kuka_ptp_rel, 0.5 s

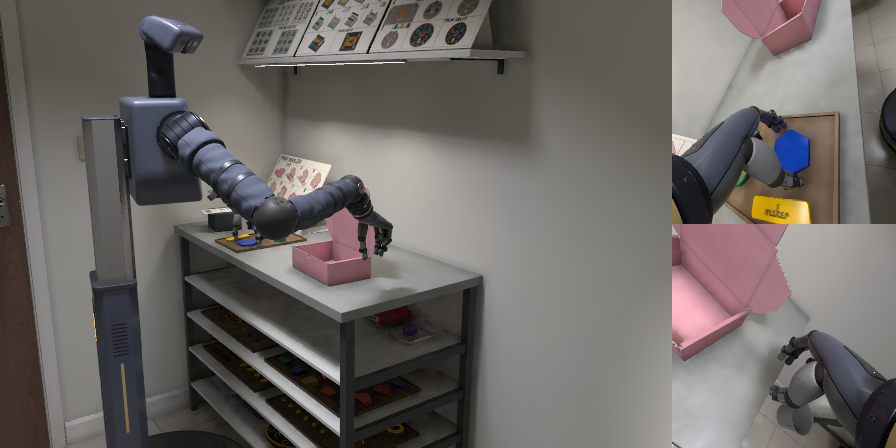R joints 36 56 -44 106 52 -59 18, 548 -267 979, 0 0 -100, 93 36 0, 41, tips 15 19 124, 24 75 126, 6 75 125, -10 40 66, -21 39 59. L joints 20 86 -63 103 121 -20 -64, 381 399 876, 1 -2 -100, -71 71 -2, 79, tips 15 0 125, 24 -94 126, 6 -94 125, -10 -40 66, -22 -39 60. Torso joints 809. Base. Camera -214 -1735 1457, 40 89 -23, 91 -41 0

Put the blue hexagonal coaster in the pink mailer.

R: PTP_REL {A1 0.21, A2 -0.29, A3 -0.09, A4 -0.15, A5 -0.14, A6 -0.24, A7 0.03}
R: GRIP(41.4)
L: PTP_REL {A1 -0.56, A2 -1.34, A3 -0.04, A4 -1.60, A5 1.01, A6 0.12, A7 -1.81}
L: GRIP(79.9)
